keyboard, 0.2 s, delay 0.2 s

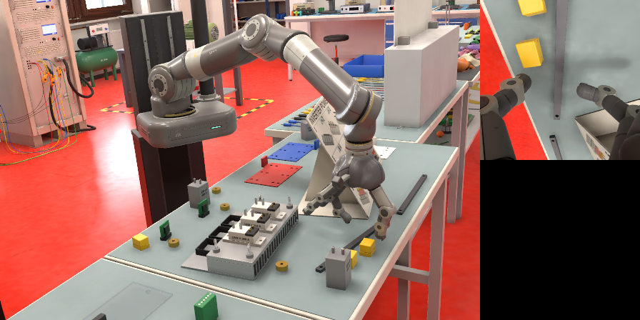R 230 563 1077, 0 100 0, -72 0 69, 63, tips 0 -54 176, 30 125 156, 0 33 161, -30 125 157. Base. Camera 606, -3 34 94, 100 8 0

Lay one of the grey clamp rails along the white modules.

> x27 thumb 0 7 -8 middle 0 -2 1
